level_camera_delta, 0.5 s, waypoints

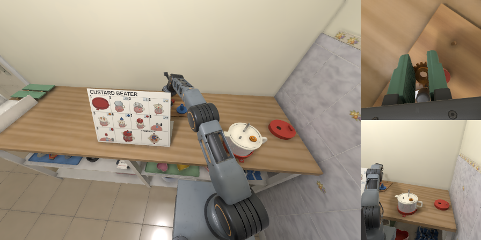R -90 540 707, -35 83 44, 78 0 62, 18. Base. Camera 627, 0 76 65, 100 0 0

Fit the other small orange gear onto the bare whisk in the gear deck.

R580450420499492500482
